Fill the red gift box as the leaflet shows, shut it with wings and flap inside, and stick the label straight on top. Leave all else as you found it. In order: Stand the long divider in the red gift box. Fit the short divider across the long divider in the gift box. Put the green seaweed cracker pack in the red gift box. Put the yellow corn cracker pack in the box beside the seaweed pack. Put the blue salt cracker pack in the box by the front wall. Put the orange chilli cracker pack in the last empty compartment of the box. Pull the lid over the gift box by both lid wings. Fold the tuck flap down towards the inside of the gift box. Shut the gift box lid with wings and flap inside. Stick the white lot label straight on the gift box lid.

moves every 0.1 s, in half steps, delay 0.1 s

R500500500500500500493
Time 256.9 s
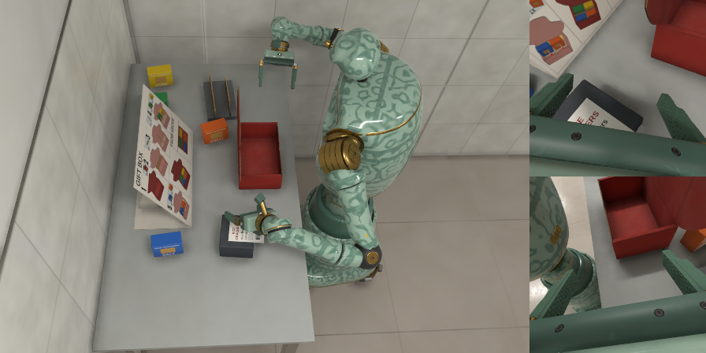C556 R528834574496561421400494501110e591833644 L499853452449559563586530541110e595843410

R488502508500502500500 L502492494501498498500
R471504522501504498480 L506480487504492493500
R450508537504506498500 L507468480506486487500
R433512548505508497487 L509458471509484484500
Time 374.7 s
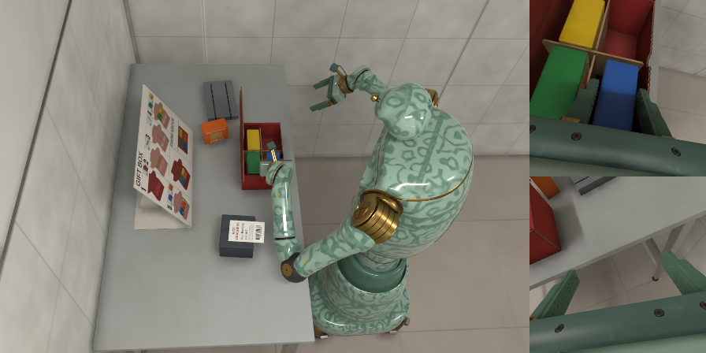C556 R564851580424564513517501598108e667854561 L525855507496567574600500506049e540852404

L503444487492500501484e460466510
L506452468482500500500
L509464455476502498489
L510474451473502498500
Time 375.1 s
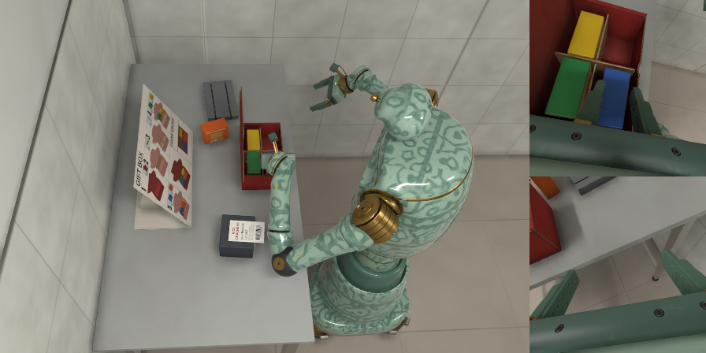C556 R564852580424564513517501598108e667854561 L526844502496574567600500506023e530842404

L511482454474500499496
L509488465480500499500
L505492475486500498500
L502494486
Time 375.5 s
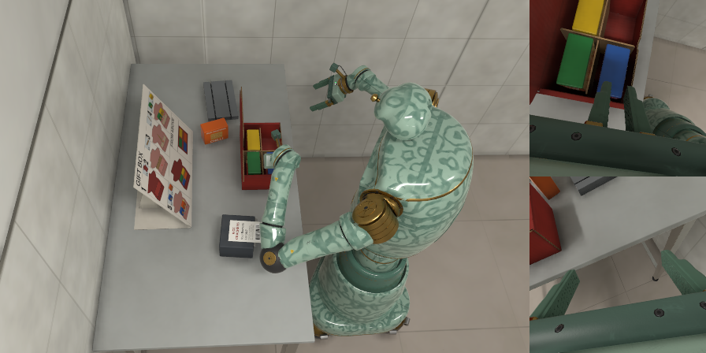C556 R564851580424564513517500598108e667854561 L528841493496584555600500506018e523832402

hold
hold
hold
L502520510
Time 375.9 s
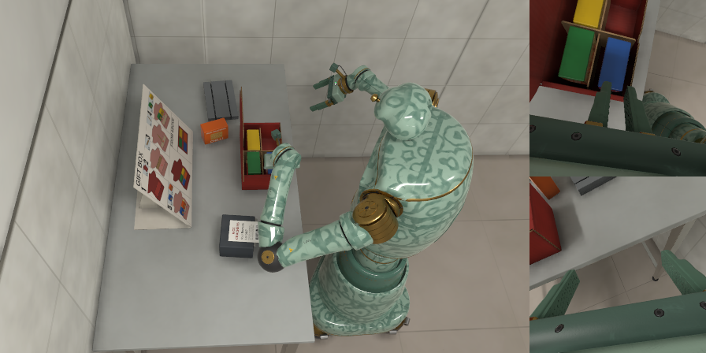C556 R564851580424564513517501598108e667854561 L528840492497585553600500506018e523831402

L503542518498502499497
L502550520e525540514
L502550520
L501548517
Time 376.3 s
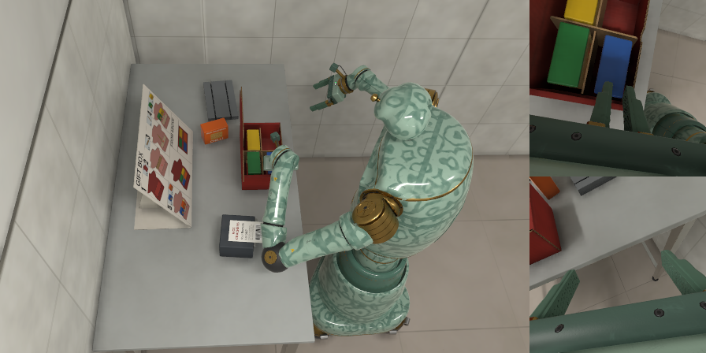C556 R564851580424564513517500598108e667854561 L528850497498585552600499505015e527839405

L501544517
L501538514
L501532511502498501523
L495534509
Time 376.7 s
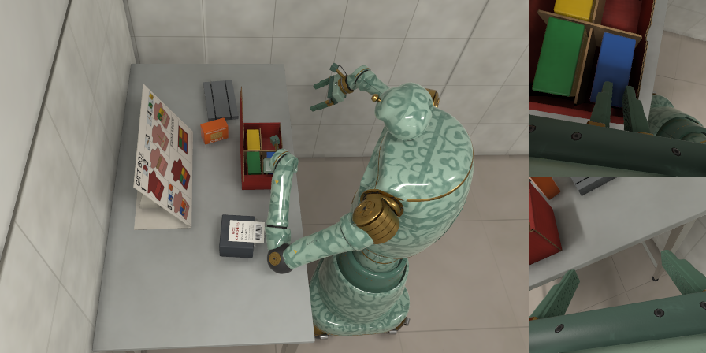C556 R565851580424564513517500598108e667854561 L529856499496584554600501505021e531843405

L488534508497500497534
L496504505500500497500
hold
hold
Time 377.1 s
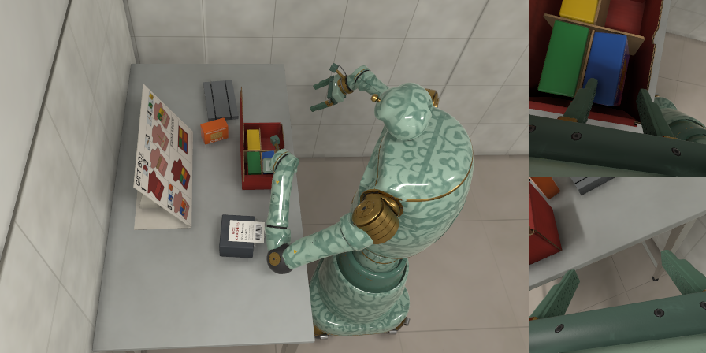C556 R564852580424564513517501598108e667854561 L528855499495584554600502506053e530842405

hold
L506508502498500496472
L504506501
L502504501
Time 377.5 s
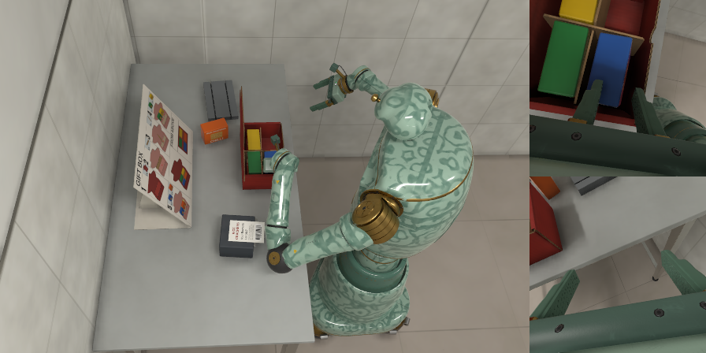C556 R565851580424564513517500598108e667854561 L528855499496584553600502506025e530842406

L500500500
L500498500
L500480503
L501458508
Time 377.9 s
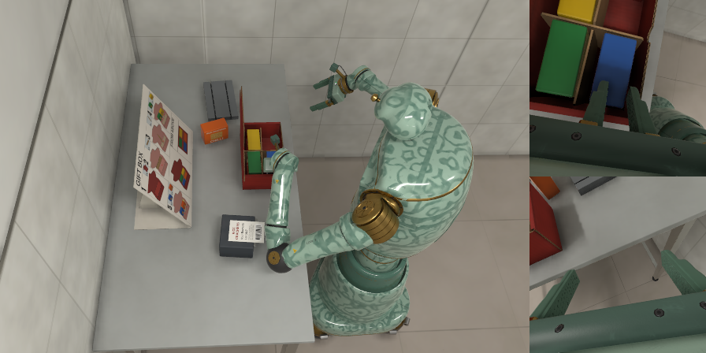C556 R564851580424564513517500598108e667854561 L528854500496585553600501506025e529841406

L500452537501500498497
L497460571501500498496
L497470592e495478595
L496476600500500500500e505480602
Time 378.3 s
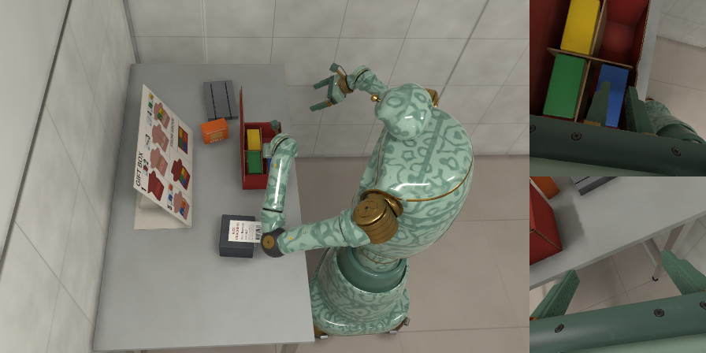C556 R564851580424564513517500598108e667854561 L528845513497584553600500506021e525835421

L496478597500500500500e509476597
L497478592500500500497e513472587
L497482574e514476567
L500488550e512486544
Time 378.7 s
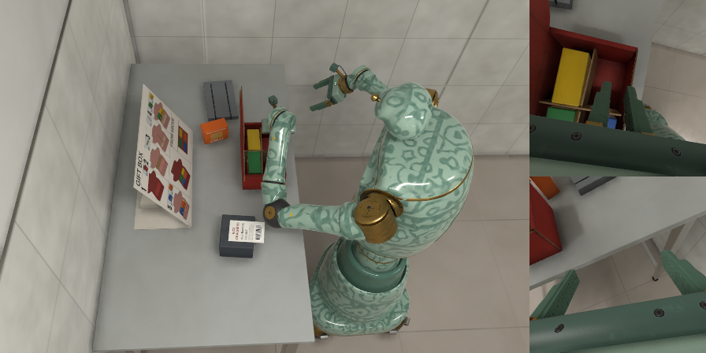C556 R564851580424564513517500598108e667854561 L527841533498585552600499505018e527829441

L499492526
hold
hold
hold
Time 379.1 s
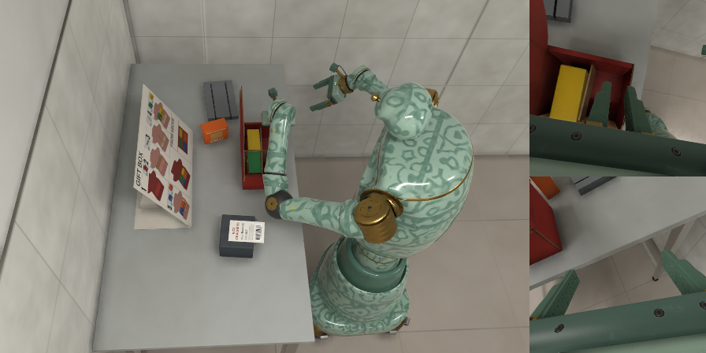C556 R564851580424564513517500598108e667854561 L526840536498585553600499505018e528828444

hold
L500500500
L500508503500500500497
L502526510
L503542518500498500500
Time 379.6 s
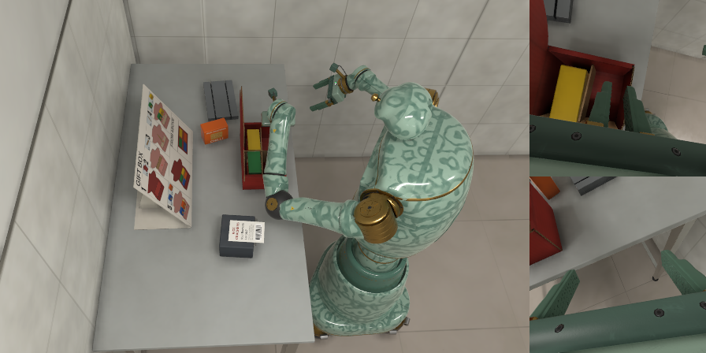C556 R564851580424564513517500598108e667854561 L526841537498585553600499505015e529829444

L503550521
L502550520
L501546517
L500542516
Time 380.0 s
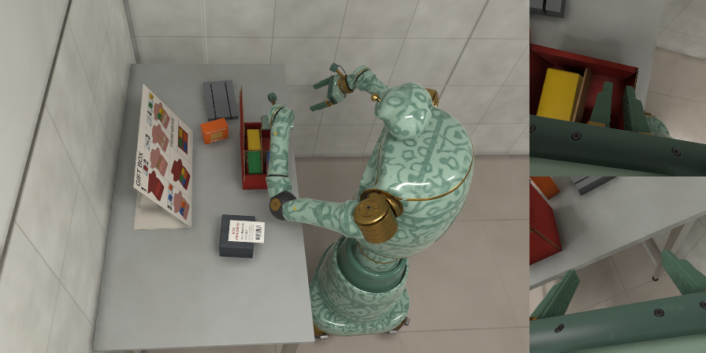C556 R564851580424564513517500598108e667854561 L527852542497585553600499506015e533833446

L500538513
L499528510502500501522
L493514505
L487502500500500500536
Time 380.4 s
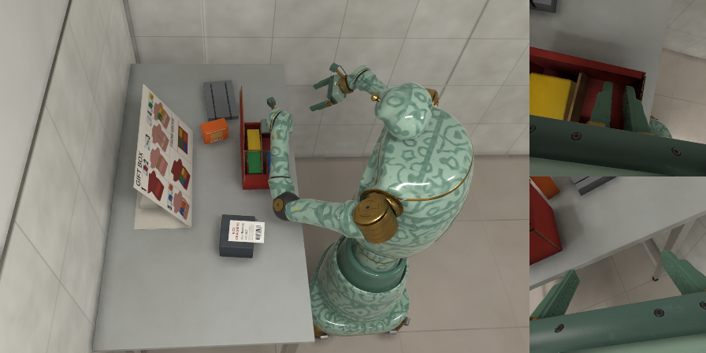C556 R564851580424564513517500598108e667854561 L526860544497585553600500506034e535835447

L486502498
L487502500500500500509
L487502500
L488502498500498503508
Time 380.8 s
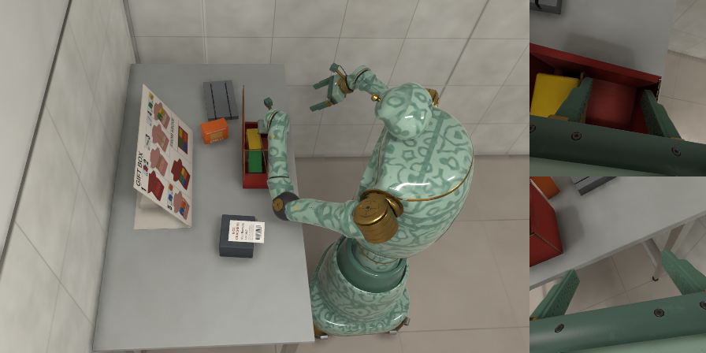C556 R565851580424564513517500598108e667854561 L523860544498585553600499506064e534834447

L488502498
L491502498
L493502499
hold
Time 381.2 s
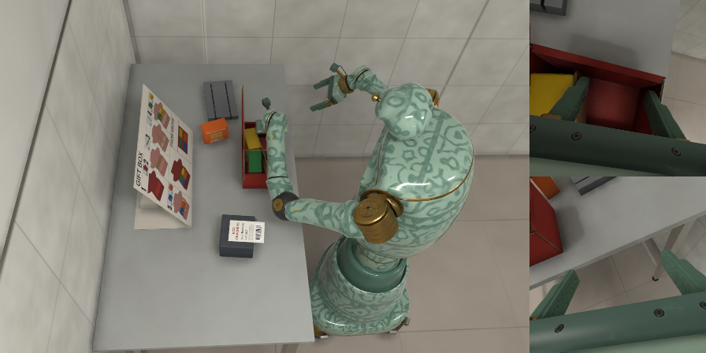C556 R565851580424564513517501598108e667854561 L522860544497585553600499507072e534834446

hold
L497502500500500500488
hold
hold
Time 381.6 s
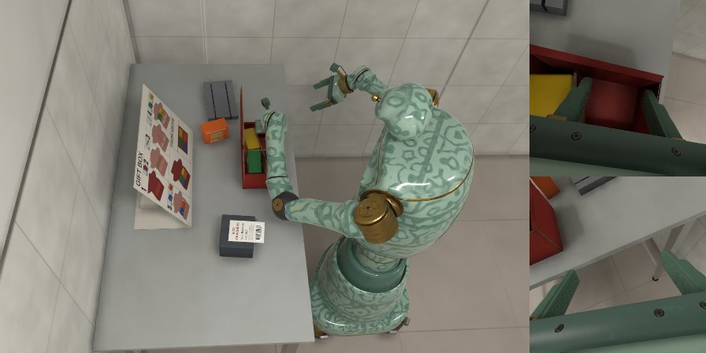C556 R565851580424564513517500598108e667854561 L521860544497585553600499506061e534834446

hold
hold
hold
R492478501500502494500 L498478499
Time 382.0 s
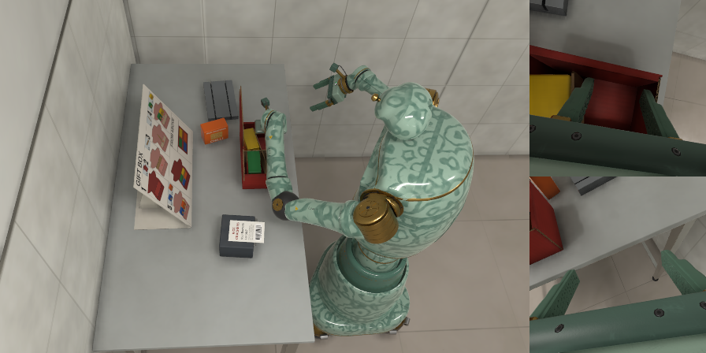C556 R565851580424564513517500598108e667854561 L521860544497585553600499506061e534834446

R482454500496502489489 L500454497
R475432502496504483500e444428605 L501436493500496503500e489480504
R472418502494506479492e428400615 L503428481502492501504
R472412502493506478500e422384604 L506426463504488501500
